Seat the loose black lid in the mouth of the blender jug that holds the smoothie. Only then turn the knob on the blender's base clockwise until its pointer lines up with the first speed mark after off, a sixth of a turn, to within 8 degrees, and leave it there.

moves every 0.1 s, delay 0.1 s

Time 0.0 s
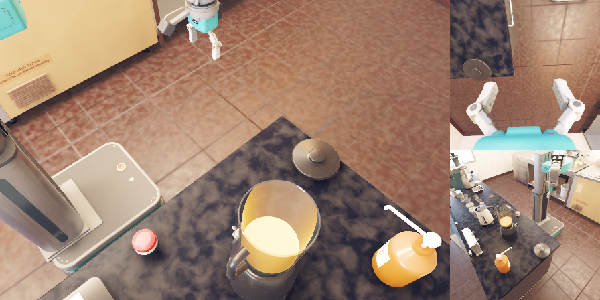C556 R486630411500600500433500574070e462581417

hold
R502500500499499501500
R504500499499498502500
R510500498497495503500
R515499496494492505500
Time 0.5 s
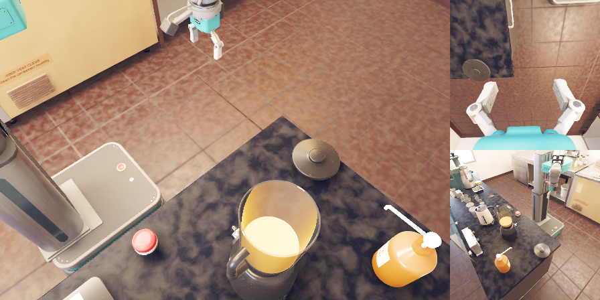C556 R488630411498600499431500572070e463581417

R520498496492490507500
R524497495491488508500
R526496494491487508500
R527495494490487507500
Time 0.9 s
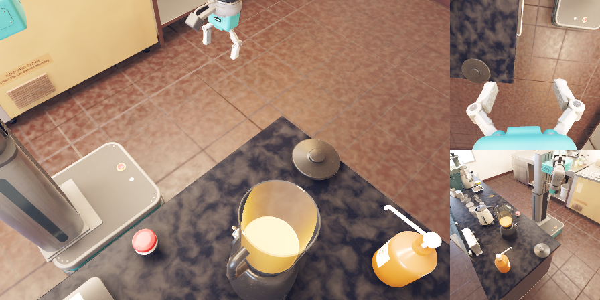C556 R497629409489598485420500560070e475581420

R527494494489487506500
R527494494489486506500
R528493494490486505500
R529492493490486504500
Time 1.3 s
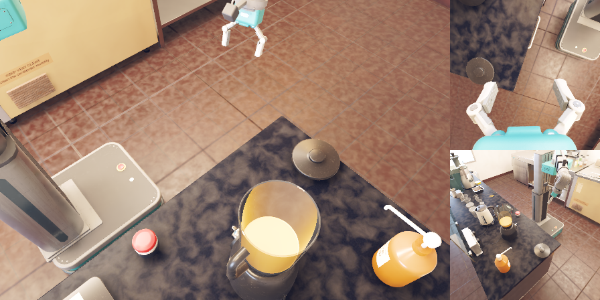C556 R509627406485593467409500542070e490582425

R529491493489485504500
R529491494489485503500
R530491494489485502500
R530490493489485502500
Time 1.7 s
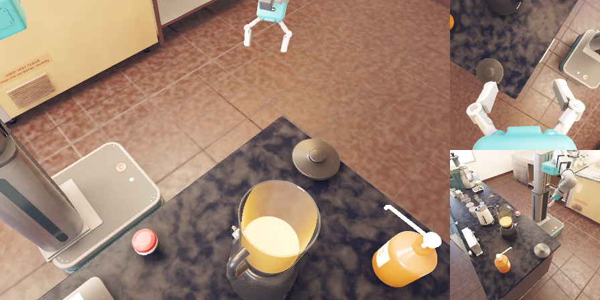C556 R522623403489586450402500520070e501581430

R531490493490485501500
R532490494490485500500
R532490493491484500500
R532490493491484499500
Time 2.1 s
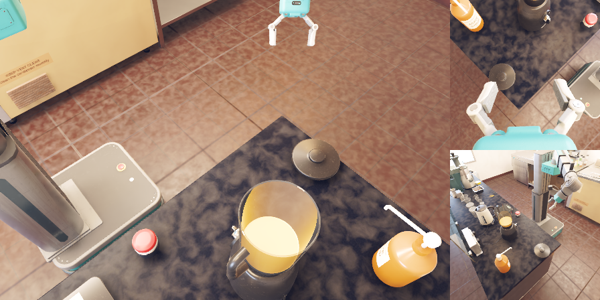C556 R536619400502577436400500497070e509581433

R533490493491484498500
R534490494492483498500
R535491494493483498500
R535492493494483498500
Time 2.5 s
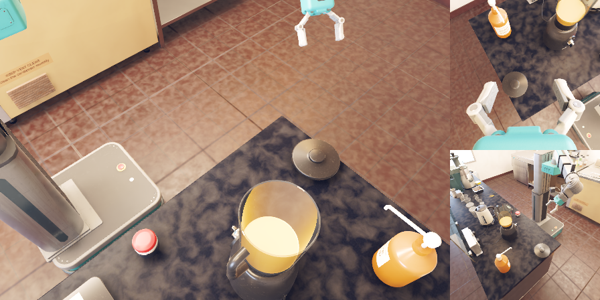C556 R551615397520568430404500472070e515581434

R533494493496483498500
R530495494497485498500
R523497496498488498500
R515498498499492499500
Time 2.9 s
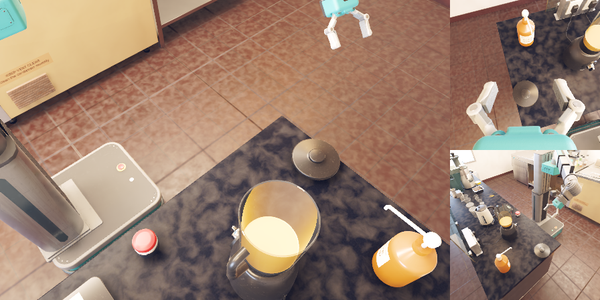C556 R566612395539563433414500449070e522581430

R507499499
R502500500500499500500
R500500500
hold
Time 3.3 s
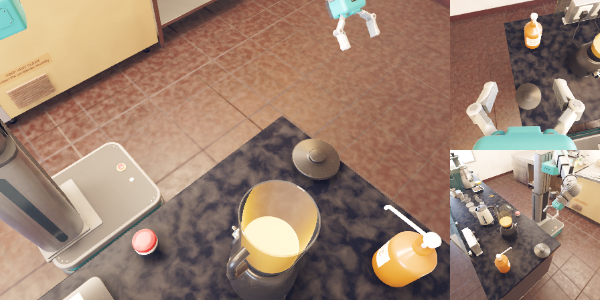C556 R568612394542563434416500446070e523581429

hold
R500501500
R500503500
R500507500e499507500
R500511500e499511500
R500514500e499514500
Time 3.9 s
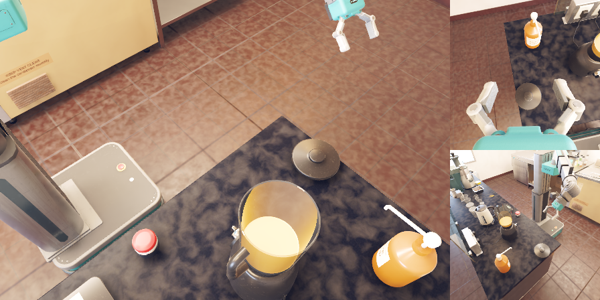C556 R568614394542563434416500446070e523583429

R500517500e499517500
R500520500e499520499
R500523500e500521499
R500526500e500522498
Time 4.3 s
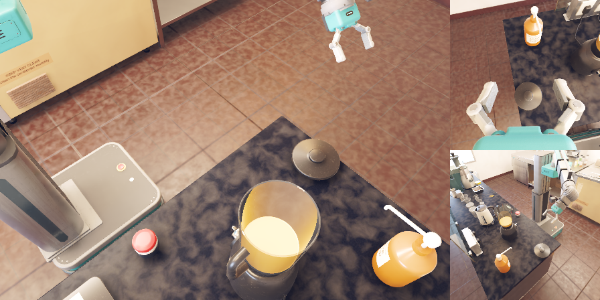C556 R568621394542563434416500446070e523590429

R500528500e500522498
R500526500e500522499
R500526500e499522499
R499524500e499521500
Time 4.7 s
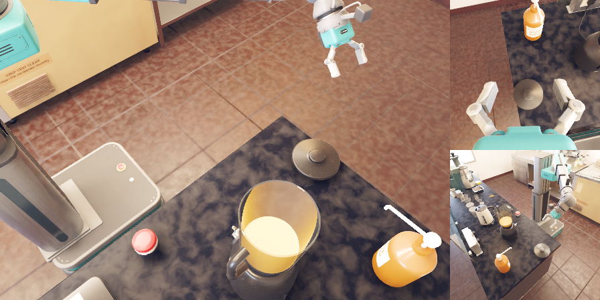C556 R568632394541564435416500446070e523600429

R499525500e499521499
R500525500e500522499
R500525500e500522499
R500525500e500521500
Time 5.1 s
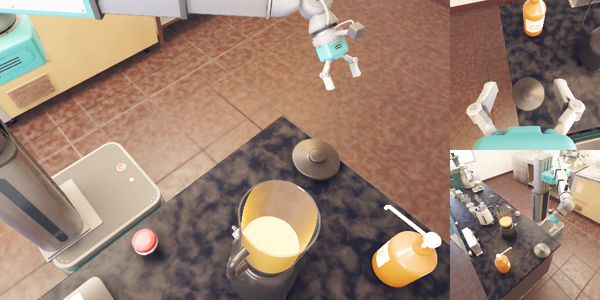C556 R568642394541564435416500446070e523610429

R500525500e500522500
R500525500e500521500
R500526500e500522499
R500526500e500521499
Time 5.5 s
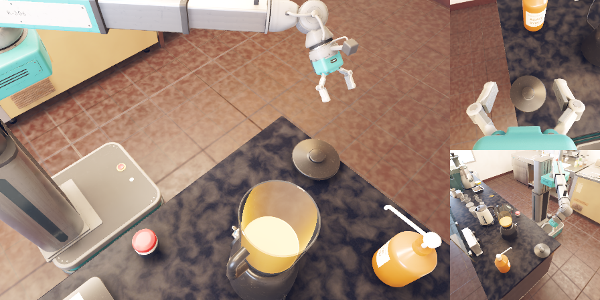C556 R568652394541564435416500446070e523620429

R500524500e499521500
R500524500e499521500
R500525501e499522500
R500525500e500521499
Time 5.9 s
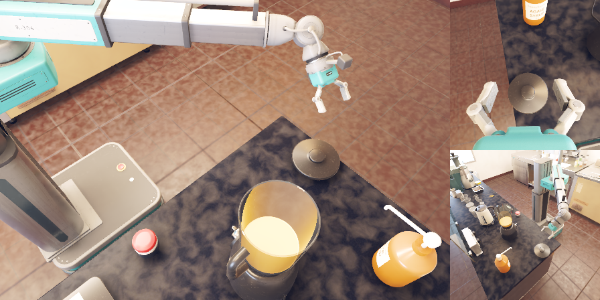C556 R568662394541564435416500446070e523630429

R500525500e499521499
R500525500e499521499
R500525500e499522500
R500526500e500522499
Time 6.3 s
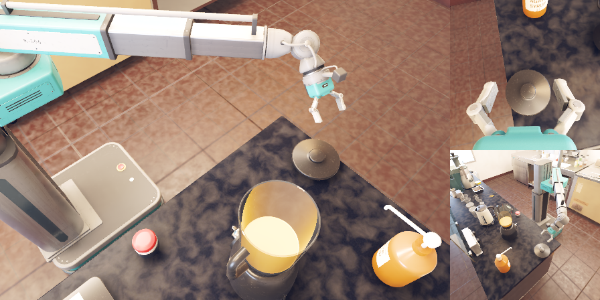C556 R568672394541564435416500446070e523640429

R500525500e499522499
R500525500e499522500
R500525500e499521500
R500525500e499522500
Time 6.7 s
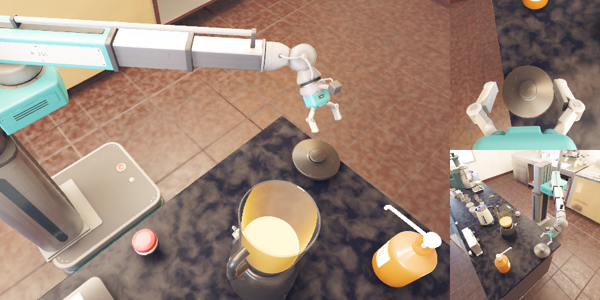C556 R568682394541564435416500446070e523650429

R500525500e499522500
R499525500e499522500
R499525500e499521500
R500525500e499522500
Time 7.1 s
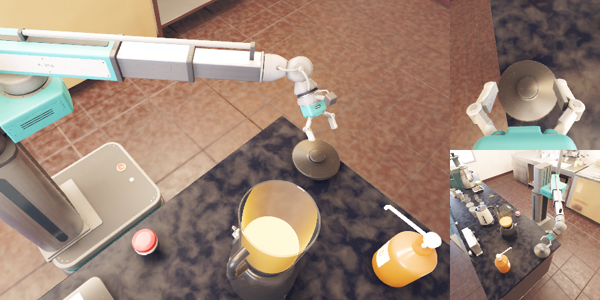C556 R568692394541564435416500446070e523660429

R500523500e499522500
R500520500e499522501
R500516501e498518501
R500511500e499512500
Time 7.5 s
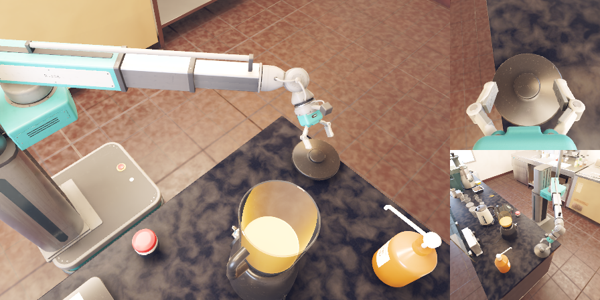C556 R568701394541563435416500446070e523670429

R500507500e499507500
Re499504500
R500501500
hold
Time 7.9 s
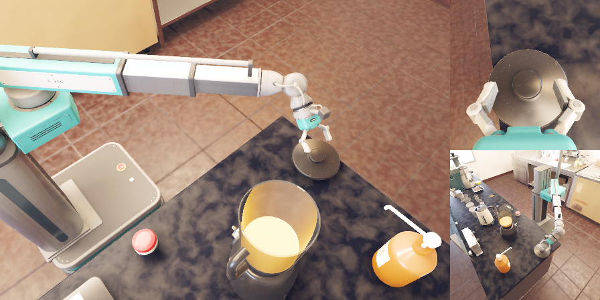C556 R568705394542563434416500446070e523674429

hold
hold
R501504499502500501500
R501508497505499503500
R501511496508499505500
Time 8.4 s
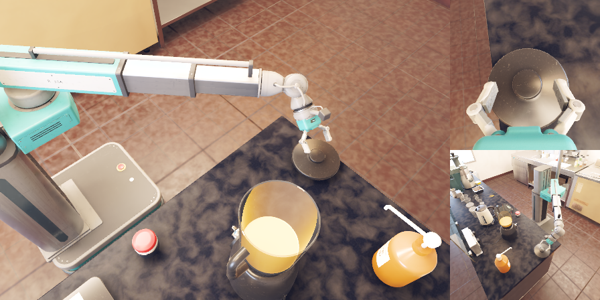C556 R569706394541565436416500446070e523674429

R501513496510500506494
R501514497510500506500
R501513498510500506493
R500509499508500505500
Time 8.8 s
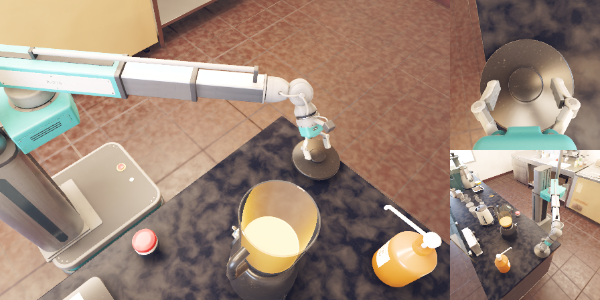C556 R569712392535577446416500446063e526674423

R500505500505500503500
R500503500
hold
hold
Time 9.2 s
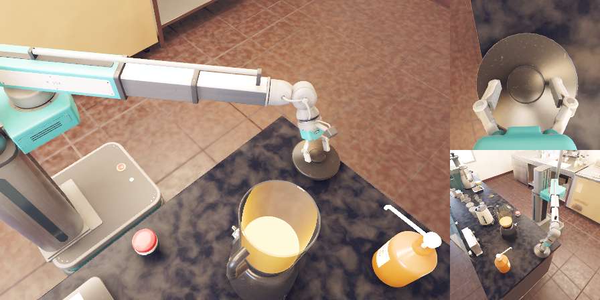C556 R569714392532581451416501446062e528674420

R500499500500500500460
R500499500500500500460
R500500500500500500460
R500500500500500500460
R500500500500500500460
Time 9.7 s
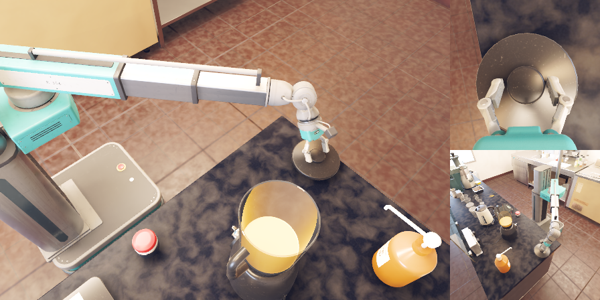C556 R569714392532581451416500446052e528674420

R500500500500500500490
R500500500500500500490
R500500500500500500490
hold
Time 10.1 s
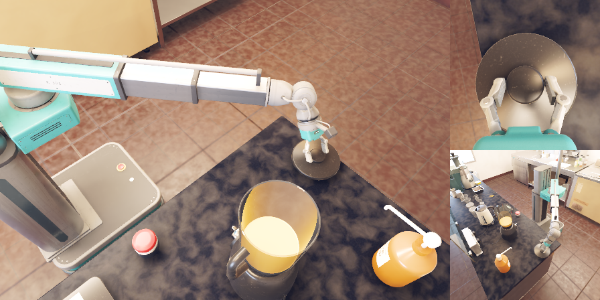C556 R569714392532581451416501446051e528674420

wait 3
R500499500
R500497500
R500493500e500493500
R500489500e500489500
R500485500e500486500
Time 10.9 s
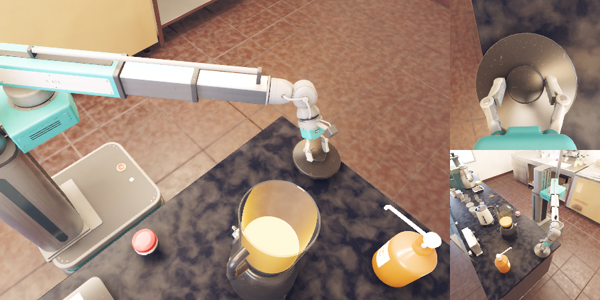C556 R569712392532581451416501446051e528673420

R500482500e500483500
R500479500e499480500
R500477500e499479501
R499474500e498478502
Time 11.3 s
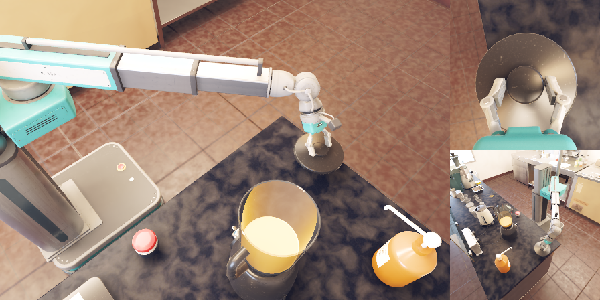C556 R569704392532581451416500446051e528665420

R499471500e497478503
R500472500e498479502
R500473500e500479501
R500474500e500479500
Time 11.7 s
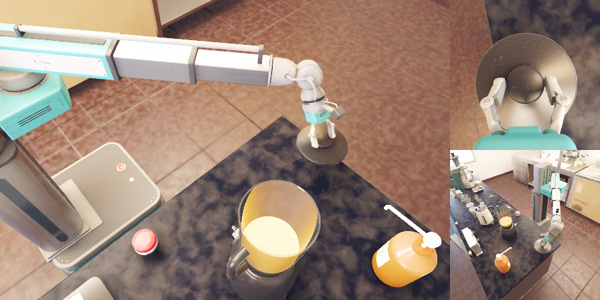C556 R569693392533580450416501446051e528655421

R500473500e500479501
R500473500e500478501
R500473500e500478501
R500473500e500478500
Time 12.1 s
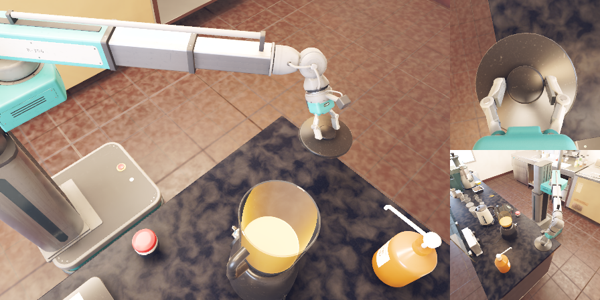C556 R569683392533580450416500446051e528645421

R500473500e500479500
R500473500e500478500
R500473500e499479501
R500473500e499479501
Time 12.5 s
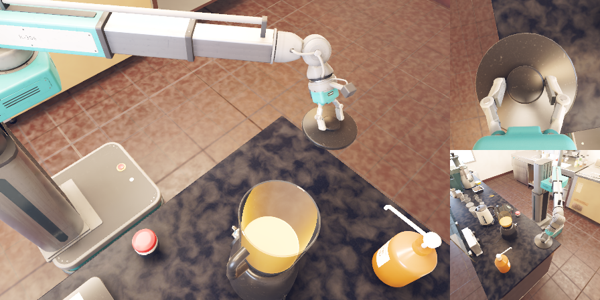C556 R569673392533580450416501446051e528635421

R500474500e500478500
R499474500e499479500
R499473500e499478500
R500473500e499479501
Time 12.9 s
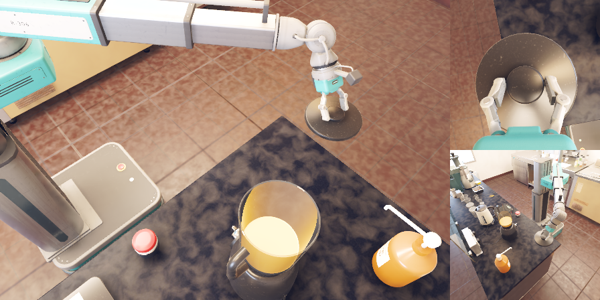C556 R569663392533580450416500446051e528625421

R500473500e500478501
R500473500e500478500
R500474500e500478500
R500473500e500478501
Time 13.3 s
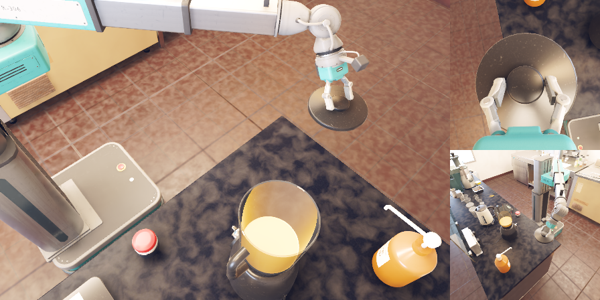C556 R569653392533580450416501446051e528615421

R500473500e499478500
R500473500e499478501
R500473500e499478500
R500474500e499479500
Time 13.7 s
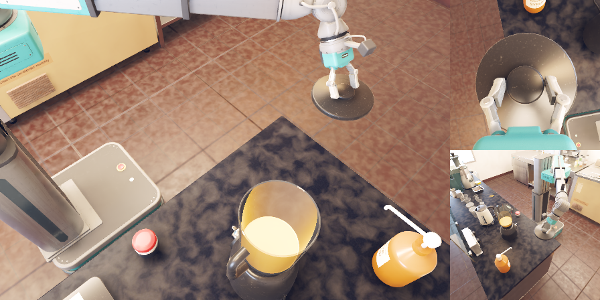C556 R569643392533580450416500446051e528605421

R499473500e499478500
R499473500e499478500
R500474500e500478500
R500474500e500478500
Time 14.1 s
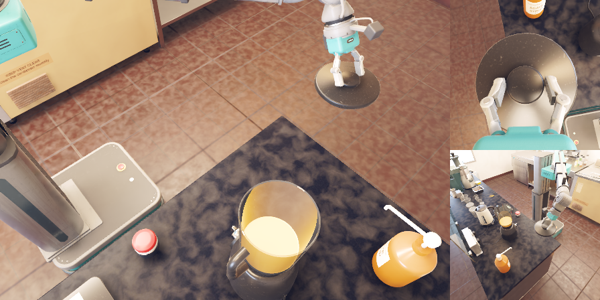C556 R569633392533580450416501446051e528595421

R500476500e500478500
R500478500e501479499
R500482500e501482498
R500488500e500488499
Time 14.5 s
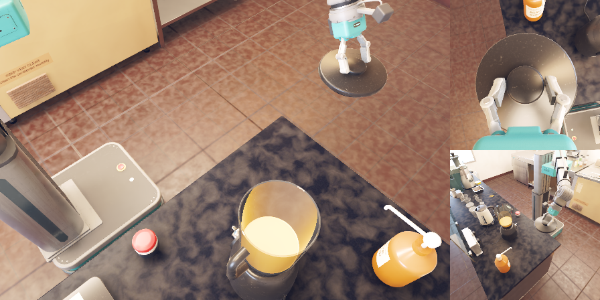C556 R569624392532581451416500446051e528585420

R500493500e500493500
R500496500e500497500
hold
hold
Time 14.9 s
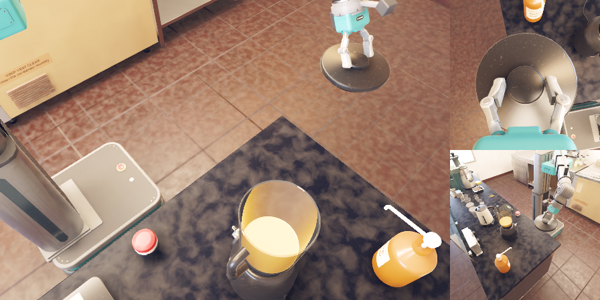C556 R569621392532581451416500446051e528581420

R499500500
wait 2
R498500496
R494500490
R489500480
R484499472
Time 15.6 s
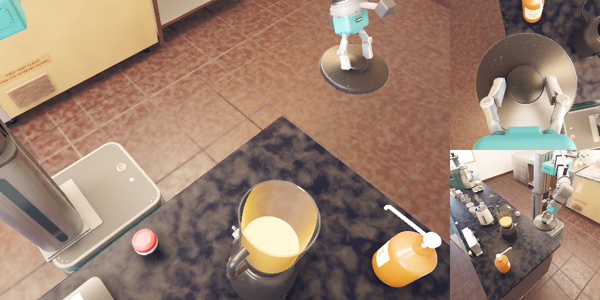C556 R568621390532581451416500446051e527581418

R480500466
R478500461
R478500460
R477500459
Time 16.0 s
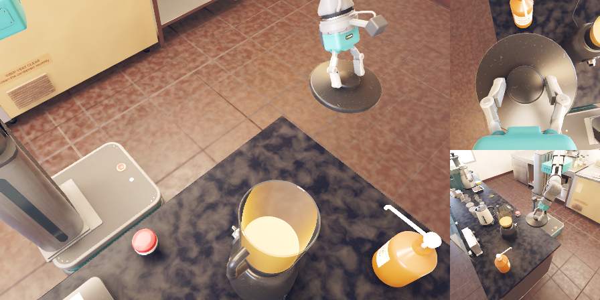C556 R560621376532581451416501446051e519581405

R477499459
R477500460
R477500460
R477500460
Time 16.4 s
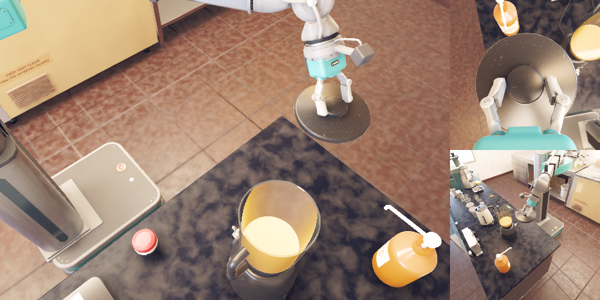C556 R550621357532581452416501446051e510581390

R477500460
R477500460
R478500459
R478500460499499500500
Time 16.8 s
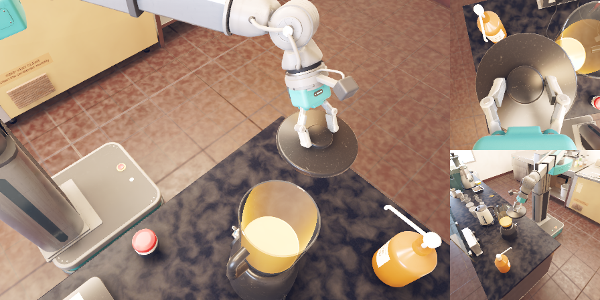C556 R540621339532581452416501446051e501581374

R480500464
R483499470500500500500
R488499479
R492500487
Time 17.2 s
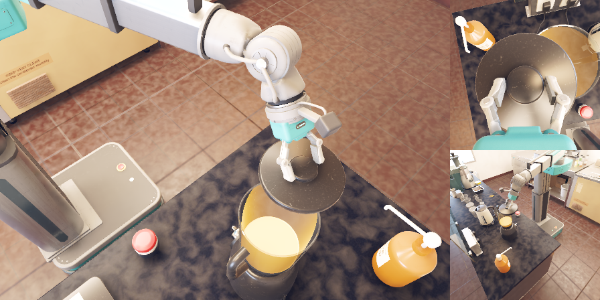C556 R531621323533581451417501445051e493581360

hold
R499500499
hold
hold
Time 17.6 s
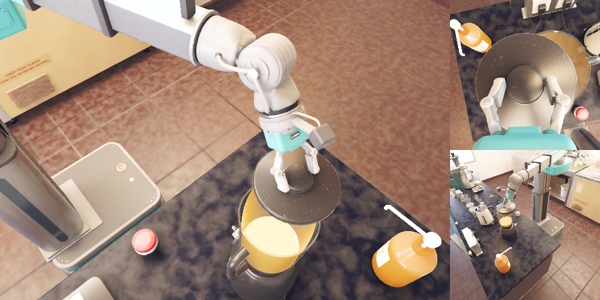C556 R529621320532581451417500445051e492581357

R498500496
R495500492
R492500487
R489500483
R489500481
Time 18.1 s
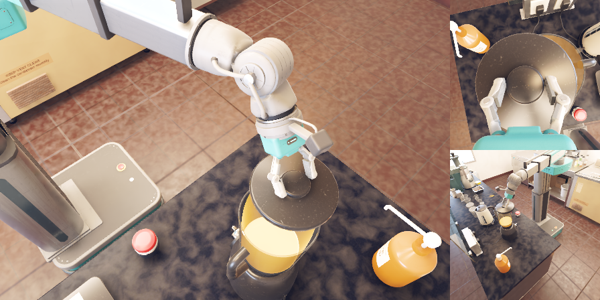C556 R527621316532581451417500445051e490581354

R490500483
R492500487
R495500493
R498500497
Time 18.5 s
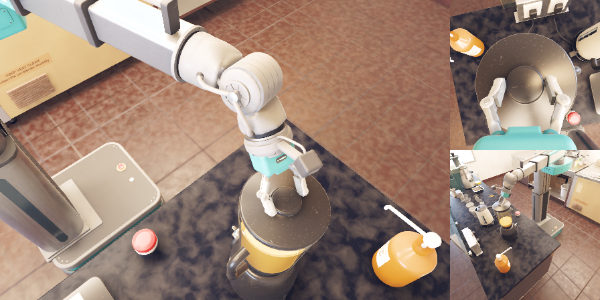C556 R523621309532581452417501445051e486581347

hold
hold
hold
R500502501
R500509501e500509501
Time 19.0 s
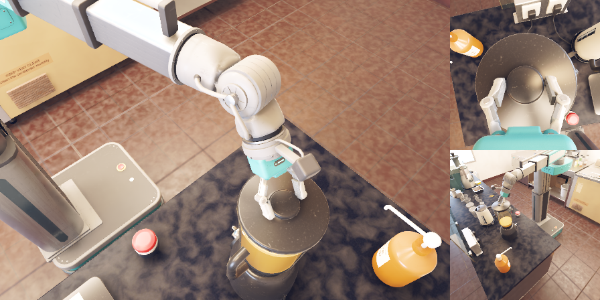C556 R522621308532581451416500445051e486581347

R500516500e500516500
R500518500e501519500
R500515500e500515500
hold
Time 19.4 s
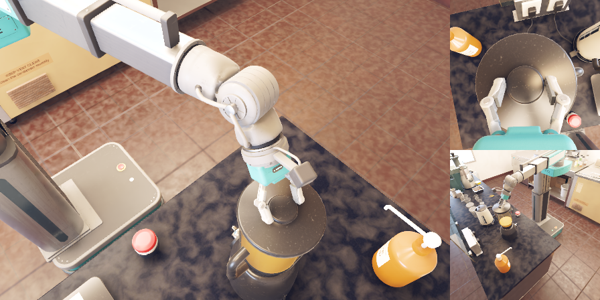C556 R522627308532581451416500445051e486587347

hold
hold
hold
R501502499501500501519
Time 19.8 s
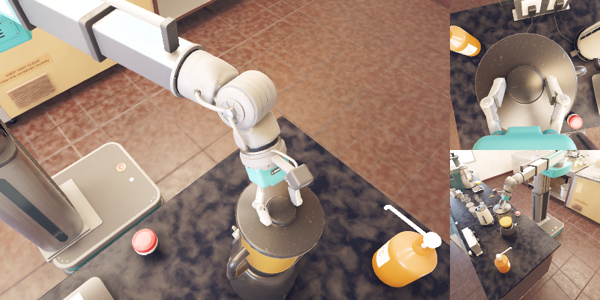C556 R522628309533581451417500445051e485589347

hold
hold
hold
R500499500
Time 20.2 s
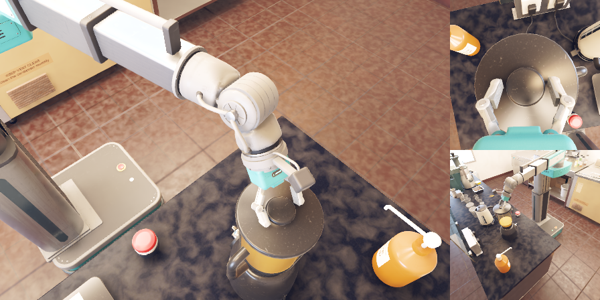C556 R522629308532582452417500445061e486589347

hold
R500499500499500500500
R499497500498500499500
R498495501496501498500
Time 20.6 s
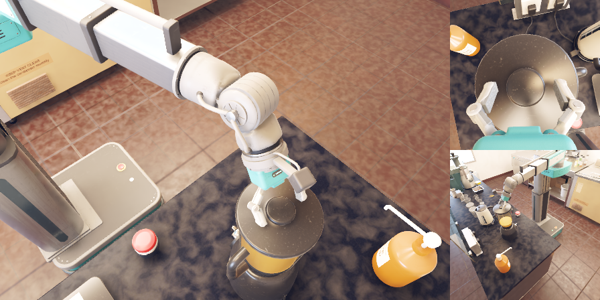C556 R522629308532581451417500445070e486589347

R495492501493502496500
R493487502490502494500
R490482504487502493500
R489479506485502492500
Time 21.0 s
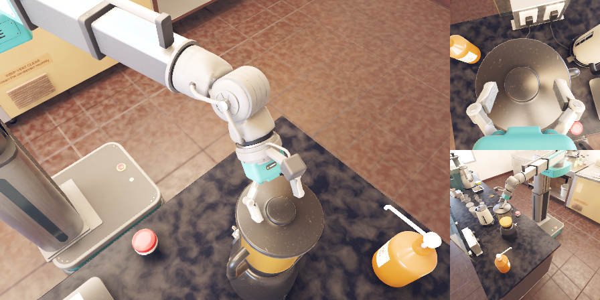C556 R520625308535574443415499447070e482589351

R488476509485501491500
R486475512484500490500
R484473515484499490500
R482472518485498490500
